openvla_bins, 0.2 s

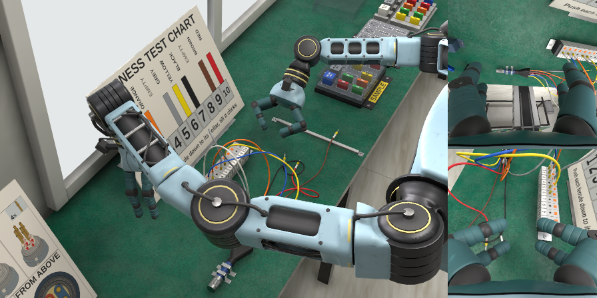R 112 -33 1524, -40 91 -6, -90 -38 22, 35, tips 19 -25 110, 19 25 110, -19 26 110, -19 -25 110. L -129 74 1275, 32 70 64, 33 -71 62, 112, tips 19 66 131, 19 -66 131, -19 -66 131, -19 66 131. Base. Camera 1121, 1 -71 -70

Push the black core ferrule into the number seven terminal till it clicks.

135 132 132 150 127 110 79 128 128 128 128 128 128 128 128 128 128 128 128 128 128 128 128 128 128 255 128 128 128 128 128 128 128 128 128 128 128 128 128 128 128
